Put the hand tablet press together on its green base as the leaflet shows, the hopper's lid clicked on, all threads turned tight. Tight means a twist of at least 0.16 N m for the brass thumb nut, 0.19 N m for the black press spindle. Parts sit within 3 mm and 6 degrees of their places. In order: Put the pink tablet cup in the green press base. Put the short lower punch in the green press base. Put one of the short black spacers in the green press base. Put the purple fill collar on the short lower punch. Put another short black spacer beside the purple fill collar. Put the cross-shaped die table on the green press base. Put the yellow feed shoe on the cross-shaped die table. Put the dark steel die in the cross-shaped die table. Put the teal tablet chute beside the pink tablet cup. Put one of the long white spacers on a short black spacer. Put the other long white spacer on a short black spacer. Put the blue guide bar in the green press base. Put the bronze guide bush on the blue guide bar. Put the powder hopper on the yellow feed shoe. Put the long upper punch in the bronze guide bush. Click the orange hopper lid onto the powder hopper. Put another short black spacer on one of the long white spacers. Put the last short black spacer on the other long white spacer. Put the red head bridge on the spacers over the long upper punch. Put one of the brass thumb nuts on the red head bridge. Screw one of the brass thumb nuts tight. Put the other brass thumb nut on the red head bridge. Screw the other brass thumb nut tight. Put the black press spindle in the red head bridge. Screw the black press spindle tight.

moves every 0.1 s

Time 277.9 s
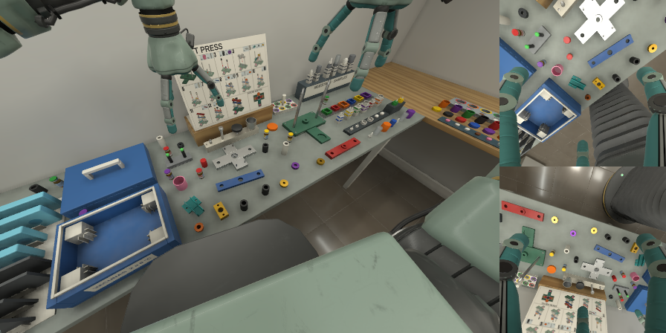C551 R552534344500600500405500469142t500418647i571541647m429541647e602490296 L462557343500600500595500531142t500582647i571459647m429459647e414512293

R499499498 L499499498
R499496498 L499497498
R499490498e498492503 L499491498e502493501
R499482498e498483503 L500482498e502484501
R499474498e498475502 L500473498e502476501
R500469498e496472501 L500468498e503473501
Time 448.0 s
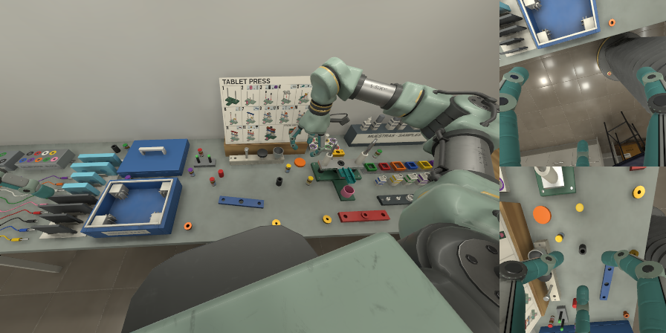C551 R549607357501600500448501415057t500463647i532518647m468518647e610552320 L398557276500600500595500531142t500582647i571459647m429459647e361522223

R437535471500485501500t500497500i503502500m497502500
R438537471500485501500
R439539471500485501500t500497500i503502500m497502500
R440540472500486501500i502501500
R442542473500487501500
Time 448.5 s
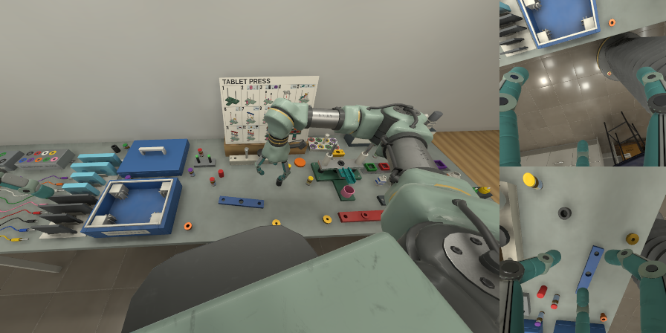C551 R519626344501600501470501405065t500460647i535520647m465520647e591564331 L398557276500600500595500531142t500582647i571459647m429459647e361522222

R443543473500487500500
R445544474500488500500
R450543476500490501500
R457539480500492501500
R470531485500494501500
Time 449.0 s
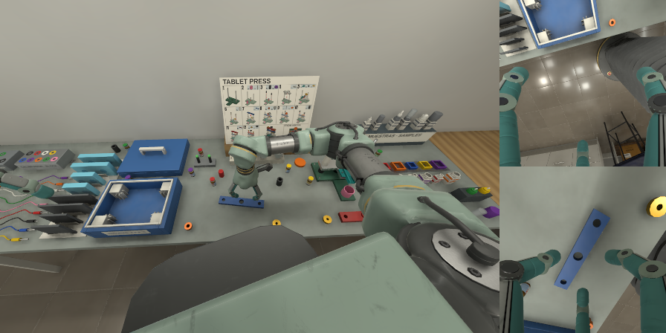C551 R496646333501600500486500401065t500459647i535520647m465520647e567580336 L399557276500600500595500531142t500582647i571459647m429459647e361522222

R481523490
R492513495500498501500
hold
hold
hold
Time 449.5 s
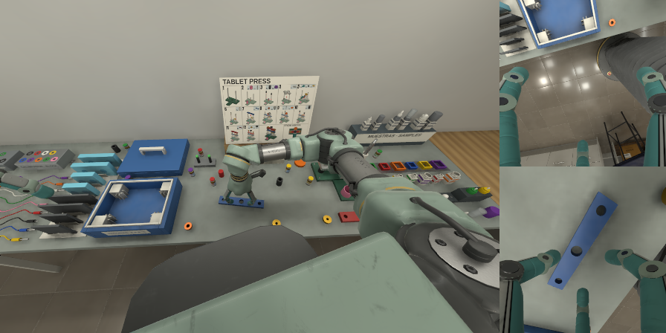C551 R492651331500600500489500401065t500459647i535520647m465520647e562584335 L399557276500600500595500531142t500582647i571459647m429459647e361522222

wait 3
R502499500
hold
R502499500
hold
hold
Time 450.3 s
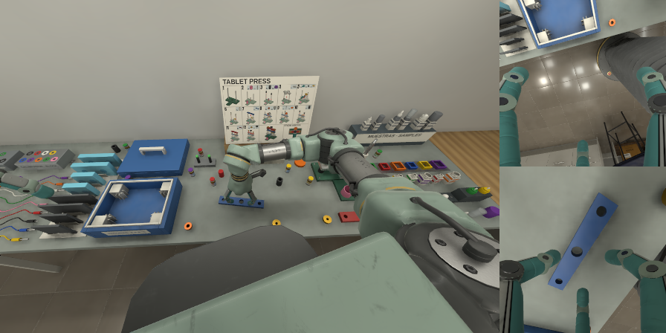C551 R492651332500600500489500401065t500459647i535520647m465520647e562584335 L399557276500600500595500531142t500582647i571459647m429459647e361522222

R501507499
R500517499
R499527499
R498531500501500500500
R499529503
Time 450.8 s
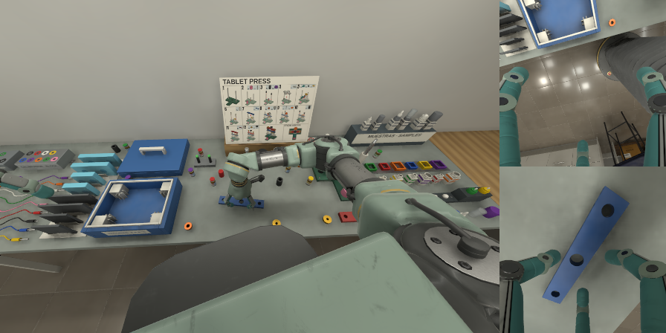C551 R491661332500600500489500401065t500459647i535520647m465520647e561589333 L399557276500600500595500531142t500582647i571459647m429459647e361522222

R501523505
R501512504
R502504501
Rt500504500i496497500m503497500
Rt500505500m504497500
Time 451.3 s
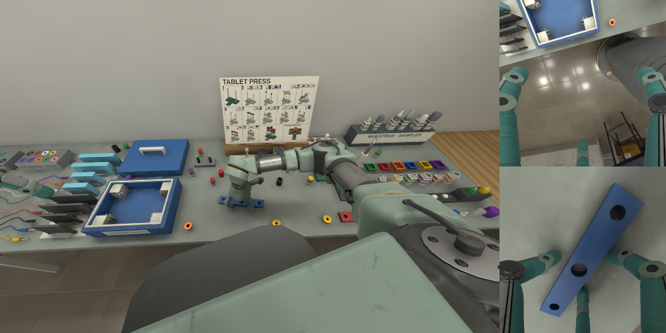C551 R491666333500600500489500401063t500461647i535520647m465520647e560592332 L399557276500600500595500531142t500582647i571459647m429459647e361522223

Rt500505500i496497500
Rt500505500i495497500m504497500
Rt500505500m504497500
Rt500505500i495497500m504497500
Rt500505500i495497500m504497500
Rt500500499i499500500m504497500
Rt500499500m505497500
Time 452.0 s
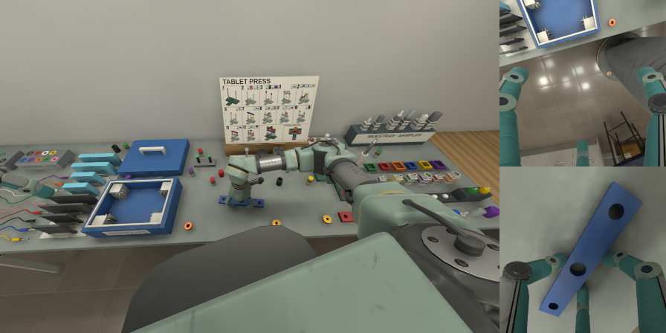C551 R491666333500600500489500401052t500468647i530518647m470518647e560592332 L399557276500600500595500531142t500582647i571459647m429459647e361522223

Ri501500500
Rt500503499i497498499m502499499
Rt500507498i492495498m505497498
Rt500511497i488493496m509494497
Ri490493497m509493497
Rt500511497i493493497
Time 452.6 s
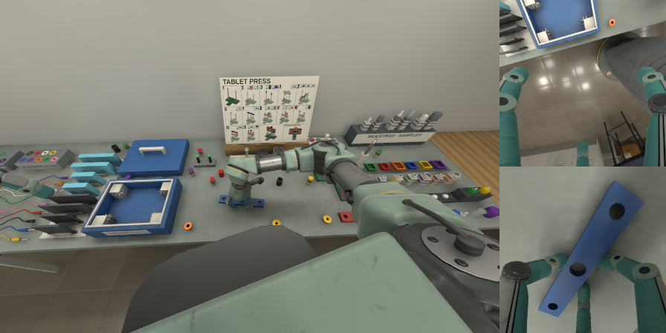C551 R491666333500600501489501401044t500469646i524517645m476516646e560592331 L399557276500600500595500531142t500582647i571459647m429459647e361522223

Rt500510497i496492498m505493497
Rm504492498
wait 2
R501489499i497492498m503492498
R502479500
R508469502
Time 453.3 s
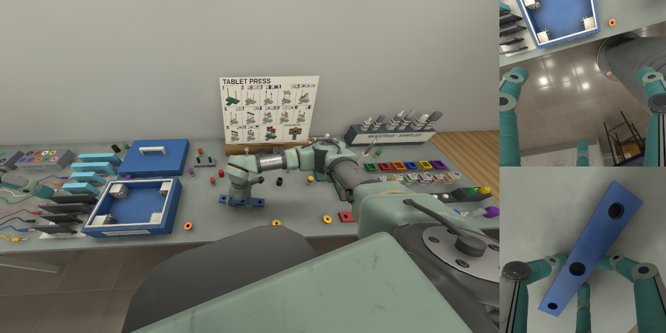C551 R491663333500600501489501401043t500468647i524516645m476516645e561591332 L399557276500600500595500531142t500582647i571459647m429459647e361522222

R518465504i498492499m503492498
R534463509500499500500
R548463513500498500500
R560464516500498500500i493494497m507494497
R565464517500497500500
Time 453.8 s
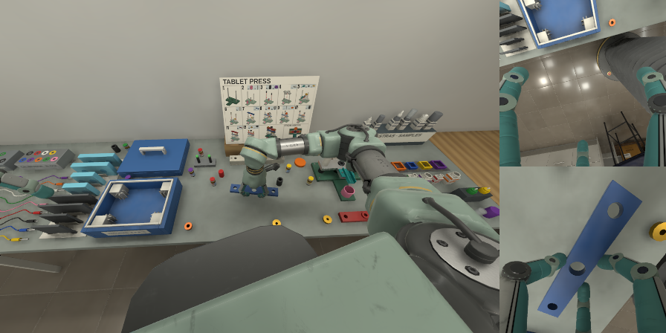C551 R508647338500600501491501400043t500468647i524515646m476515645e578579333 L399557276500600500595500531142t500582647i571459647m429459647e361522222

R568465518499497500500
R568466518499497500500
R568466518500497499500i496494498m504494498
R567466518500497499500
R567467518500497500500
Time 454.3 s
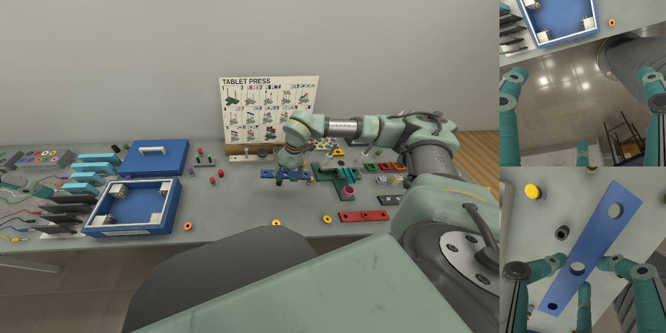C551 R539631347500600500496500400041t500468647i522516645m478516645e605564323 L398557276500600500595500531142t500582647i571459647m429459647e361522222

R568468518500497500500
R568469518500497500500
R568468519500497499500i497493498m503493498
R568469519500497499500
R568469518500497500500
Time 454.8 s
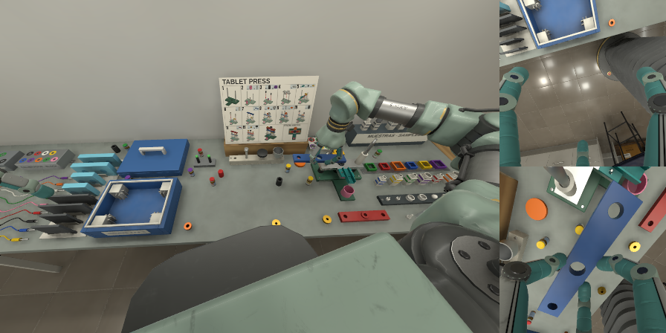C551 R571617356500600500500500400041t500468647i522516645m478516645e622554307 L398557276500600500595500531142t500582647i571459647m429459647e360522222

R568470518500497500500
R567471518501497500500
R563475517
R555480514501498499500
R542487510i497492498m502492498
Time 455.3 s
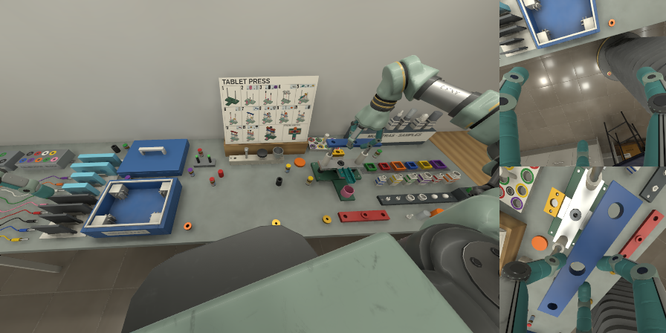C551 R602606365499600500504500400041t500468647i522516645m478515645e628550299 L398557277500600500595500531142t500582647i571459647m429459647e360522223

R529493507500499499500
R515497504
hold
hold
hold
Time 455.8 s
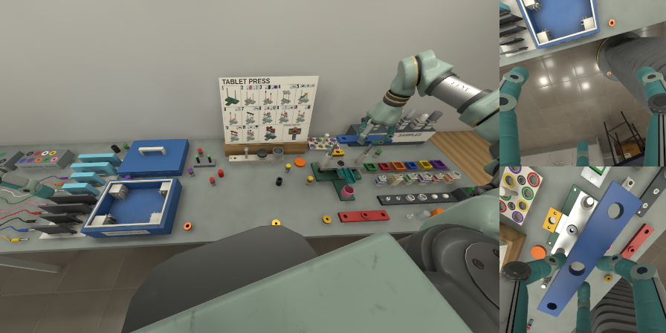C551 R610605367500600500505500400041t500468647i522515645m478515645e628550298 L398557277500600500595500531142t500582647i571459647m429459647e360522222

hold
hold
R499498498i498492499m502493499
R498497497
hold
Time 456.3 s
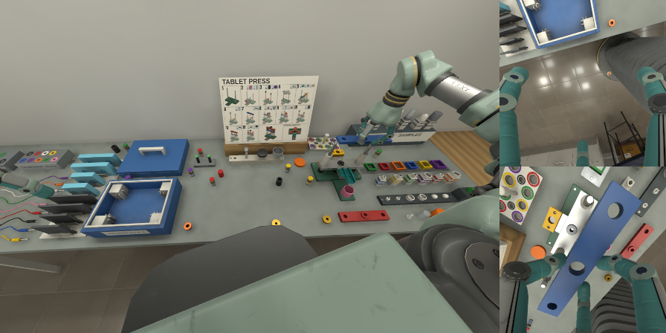C551 R609605367500600500505500400041t500468647i522515646m478515645e628550298 L398557276500600500595500531142t500582647i571459647m429459647e360522222

R498497498
hold
hold
R499501506
R498505513499500499500i499491497m501492498
R498507517498499499500
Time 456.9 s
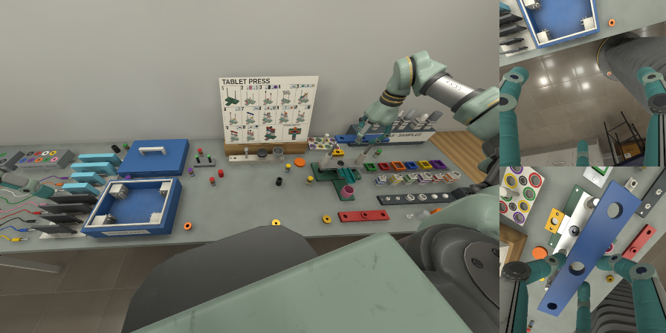C551 R609606370500600499505499400041t500468647i522515645m478515645e627550301 L398557277500600500595500531142t500582647i571459647m429459647e360522223

R498507516498499499500
R499508510i495496498m505496498
R499510503
R500513498
R500514497
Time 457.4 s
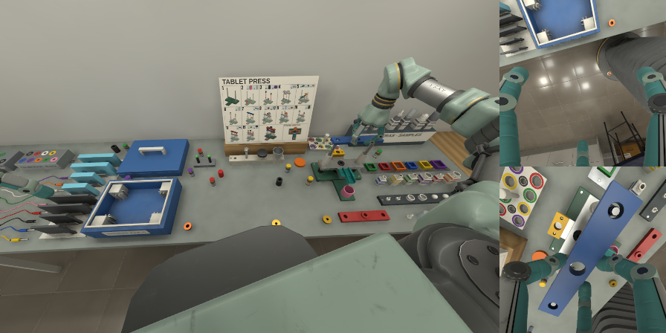C551 R609612373501600498506498400041t500468647i522516645m479516645e624551305 L398557276500600500595500531142t500582647i571459647m429459647e360522222

R500515498i496493498m504493498
R499516499
R499522499
R499527499
R499527498e496507506
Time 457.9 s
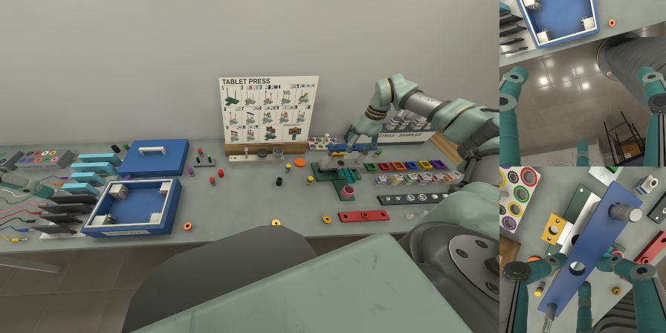C551 R609623373501600498506497400040t500468647i521516645m479515645e623555306 L398557276500600500595500531142t500582647i571459647m429459647e360522222

R499523498e496504506
R500517498e497504503
R500512498
R500506499
R499501499
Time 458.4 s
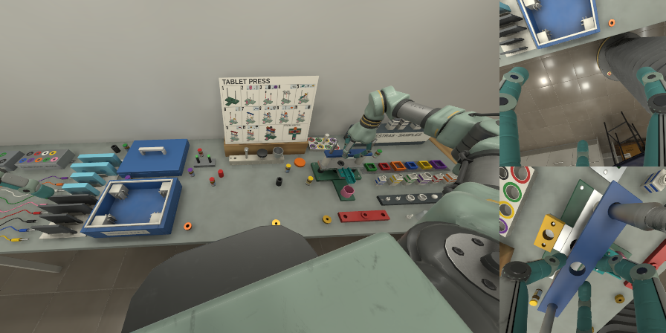C551 R609631373501600498506498400040t500468647i521516645m479515645e622557307 L398557276500600500595500531142t500582647i571459647m429459647e360522222

Ri497492498m503493498
hold
hold
R500499499t500505498i499496499m501496499
R500499498500501500500t500501500i499500500m501500500
Rt500499500i501501500m499501500
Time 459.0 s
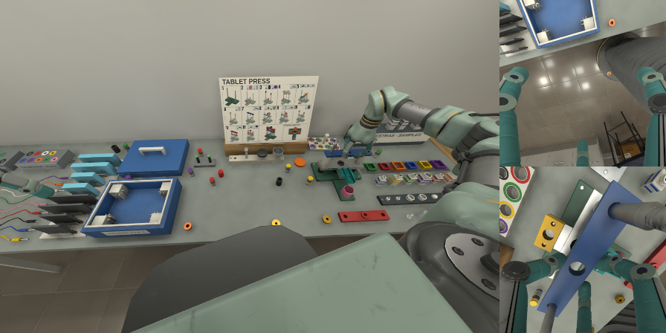C551 R609631373501600498505498400041t500467647i521516645m479516645e622557307 L398557276500600500595500531142t500582647i571459647m429459647e360522223

R500497496500500500500t500498500i503501500m497501500
R500489495t500496500i504501500m496501500
R499480492t500492500i509504501m490504501
R494474481t500493499i509503501m490503501
R487474466t500498500m493502501
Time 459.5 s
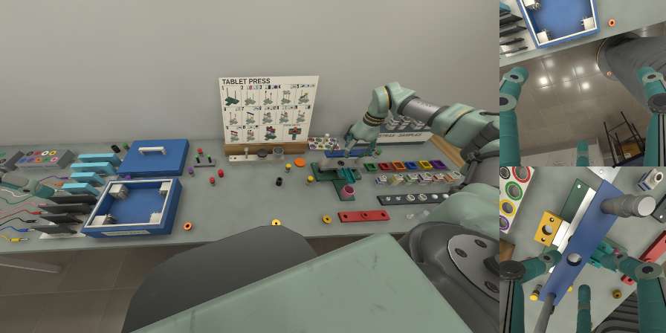C551 R608625370501600498505498400058t500459647i529519646m471519646e625555303 L398557276500600500595500531142t500582647i571459647m429459647e360522222

R475478452t500502500
R461483446500501500500t500504500i501499500m500499500
R448490448i497497500m503497500
R439497453t500505499i492495499m508494499
R433503460500501501500t500501500i500500501m500499500
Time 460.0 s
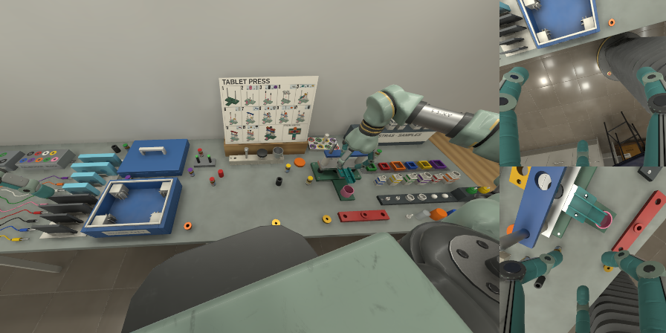C551 R589619349502600499504499400054t500463646i529517646m471517646e631552294 L398557277500600500595500531142t500582647i571459647m429459647e360522223

R429507467t500505499i497498499m504498499
R427511472t500502501i501500501m499501501
R427513477500501501500t500501500i497498500m503499500e466513546
R427515480t500504499i493496498m507496498e458516550
R426516484t500501500i500500501m500499500e450519552
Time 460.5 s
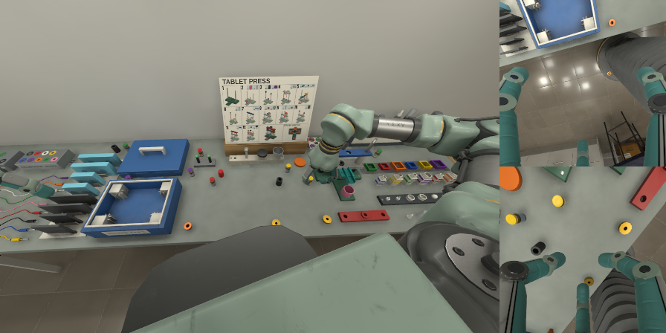C551 R556624336501600499503499400046t500467646i526515646m474515646e620557310 L398557277500600500595500531142t500582647i571459647m429459647e360522223

R426518487500501500500t500504499i497499499m503498499e443524551
R426520490t500501501i501501501m498501501e436524548
R427522493501501501500t500501500i498499500m502499500
R428523495501501501500t500504499i494496498m506497498
R435523497t500501500i499499500m501500500
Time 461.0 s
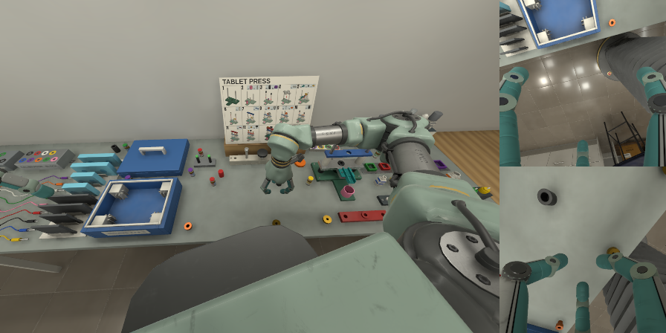C551 R521634332501600500502500400040t500470646i523514646m477513645e591569331 L398557276500600500595500531142t500582647i571459647m429459647e361522222

R444522498t500500501i503501501m497502501
R459520499
R474517500
R488510500
hold
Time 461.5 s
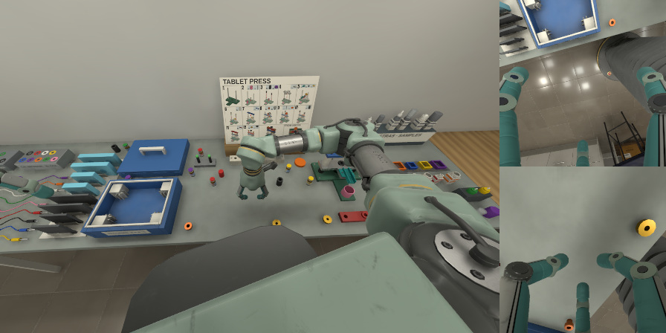C551 R503644332501600500501500400043t500470647i526514646m474515646e572577336 L399557276500600500595500531142t500582647i571459647m429459647e361522222

hold
hold
hold
hold
hold
R502499500
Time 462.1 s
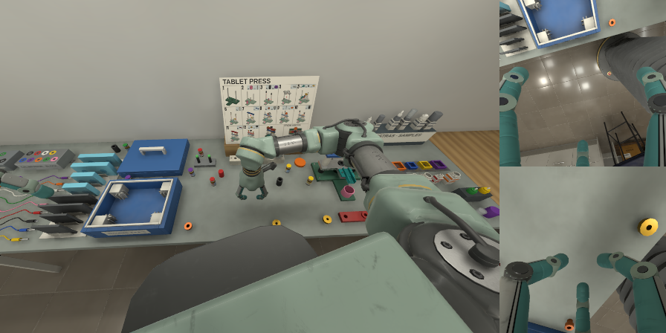C551 R502644332500600500501500400044t500470647i526515646m474515646e572577335 L399557276500600500595500531142t500582647i571459647m429459647e361522222

R503499500
R503499500
hold
hold
hold
B500501504
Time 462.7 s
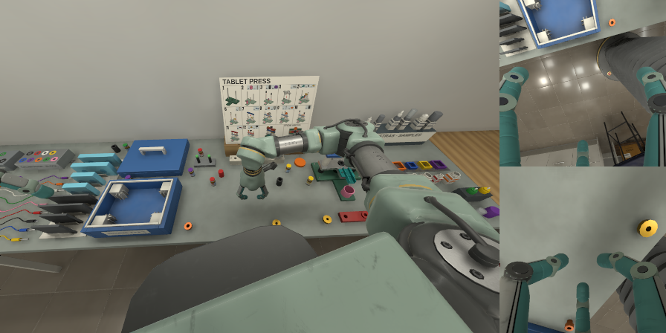C551 R503644332500600500501500400044t500470647i526515646m474515646e573577335 L399557276500600500595500531142t500582647i571459647m429459647e361522222

B501505517
B502509534
B502512543
B502511540
B501507526
